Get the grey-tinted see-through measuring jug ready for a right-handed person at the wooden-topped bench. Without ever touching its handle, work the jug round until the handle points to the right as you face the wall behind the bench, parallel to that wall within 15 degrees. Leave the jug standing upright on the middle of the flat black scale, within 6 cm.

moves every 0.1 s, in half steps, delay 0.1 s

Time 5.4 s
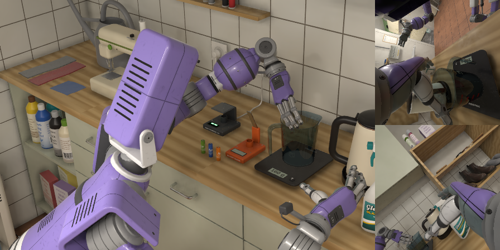C529 R565690525502506600595470500096t515488623i521606624m504606625r487607622e493748452 L567719652556583496516494599096t515531611i521374610m504373611r487372607e484703658

L508526499t500497503i500505504m500505504r500504503
L506516499500500500500t500497503r500503502
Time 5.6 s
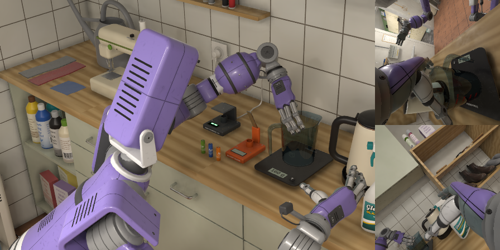C529 R565690525502506600595470500096t515488623i521606624m504606625r487607622e493748452 L568723652556583496515494599096t515532611i521374610m504372610r487375609e484705658

L503508500t500500501i501500500m501500500
Lt500497502i500502501m500501500
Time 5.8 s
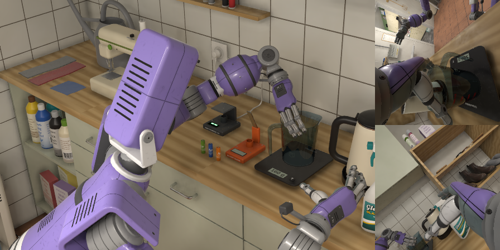C529 R565690525502506600595470500096t515488623i521606624m504606625r487607622e493748452 L569725652556583496515494599096t515529613i521378614m504376614r488377611e484706657

Lt500496502i500503501r500501501
Lt500496502m500502501r500504503
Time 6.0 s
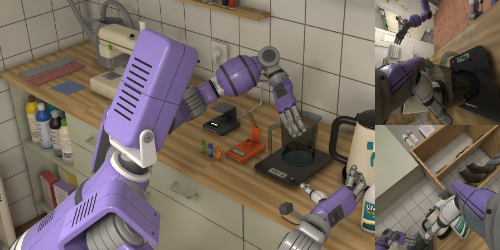C529 R565690525502506600595470500096t515488623i521606624m504606625r487607622e493748452 L569725652556583496515494599096t515527614i521378614m504376613r488378611e484706657

Lt500501499i500501501m500501501r500501501
L500500500t500497502i500505505m500506506r500506504
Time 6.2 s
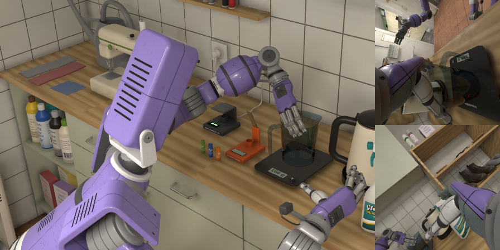C529 R565690525502506600595470500096t515488623i521606624m504606625r487607622e493748452 L569725652556583496515494599096t515525615i521380614m504377614r488379613e484706657

Lt500491505i500509507m500511508r500510507
Lt500490506i500512508m500512508r500512507
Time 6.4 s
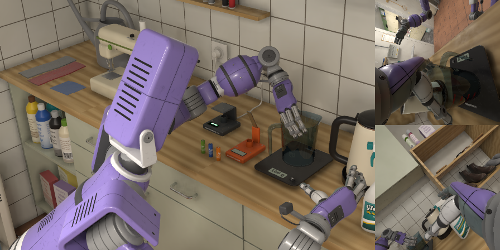C529 R565690525502506600595470500096t515488623i521606624m504606625r487607622e493748452 L569725652556583496515494599096t515524616i521382617m504380618r488383615e484706657

Lt500497502i500506503m500513506r500512505
Lt500501498m500499499r500503502
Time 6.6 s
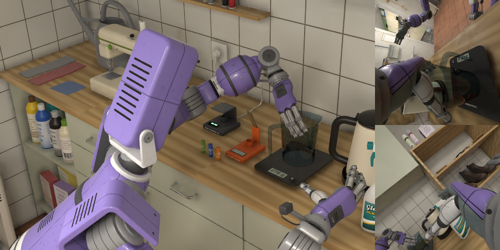C529 R565690525502506600595470500096t515488623i521606624m504606625r487607622e493748452 L569724652556583496515494599096t515523618i521383619m504387622r488389620e484706657

Lt500494501i500510504m500497498
Lt499487505i501509503m500498498
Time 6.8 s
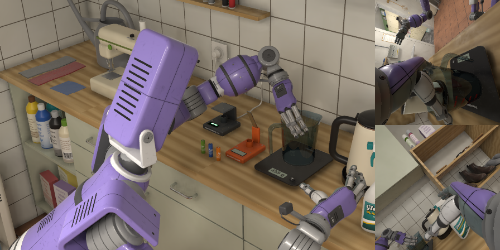C529 R565690524502506600595470500096t515488623i521606624m504606625r487607622e493748452 L569724652556583496515495599096t515526616i520385620m504392624r488394621e484705657

Lt499487505i501510503m500502500
Li501511503
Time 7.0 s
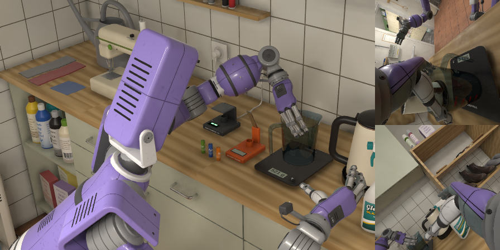C529 R565690525502506600595470500096t515488623i521606624m504606625r487607622e493748452 L569724652555583495515495599096t516524616i520385620m504389622r488392621e484705657

hold
Li500511503
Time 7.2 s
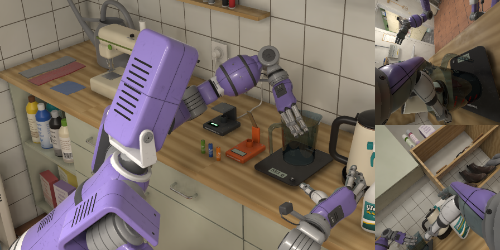C529 R565690525502506600595470500096t515488623i521606624m504606625r487607622e493748452 L569724652556583496515495599096t514521618i521385620m504390622r488392621e484705657

Lr500503501
hold
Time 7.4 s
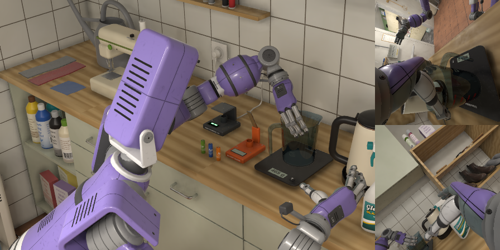C529 R565690525502506600595470500096t515488623i521606624m504606625r487607622e493748452 L569724652556583496515494599096t514518619i522389620m504390622r488391621e484705657

L500500500
L500494500
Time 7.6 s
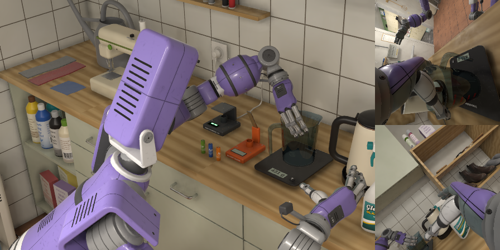C529 R565690525502506600595470500096t515488623i521606624m504606625r487607622e493748452 L569724652556583496515494599096t514518619i522389620m504390622r488392621e484705657

L500484500t502495502i499506503m500502501
L499476502
